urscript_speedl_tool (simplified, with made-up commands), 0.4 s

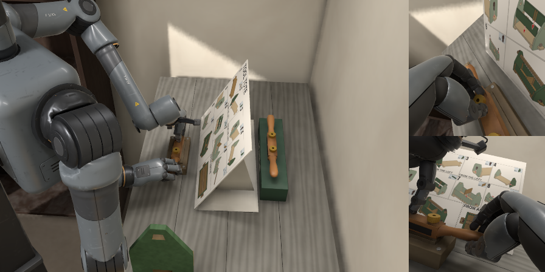R -100 998 895, 53 72 45, 83 -55 -8, 21, tips 17 28 124, 25 63 125, 6 66 125, -13 41 65. L -79 985 1043, -1 100 0, -11 0 -99, 13, tips 17 -31 123, 25 -61 124, 6 -61 124, -13 -40 65. Base. Camera 1063, 0 69 73, 100 0 0

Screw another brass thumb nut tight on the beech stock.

right: speedl(in_tool([0.000, 0.000, 0.000, 0.00, 0.00, 0.00]), a=5)
right: rq_move(206)
right: set_thumb([0.000, 0.000, 0.000])
right: set_index([0.000, 0.000, 0.000])
right: set_middle([0.000, 0.000, 0.000])
right: set_ring([0.000, 0.000, 0.000])
left: speedl(in_tool([0.002, 0.005, 0.001, -0.01, 0.01, 2.12]), a=5)
left: rq_move(255)
left: set_thumb([0.000, 0.000, 0.000])
left: set_index([0.000, 0.003, -0.001])
left: set_middle([0.000, 0.003, -0.001])
left: set_ring([0.000, 0.000, -0.007])
set_base([0.000, 0.000, 0.000])
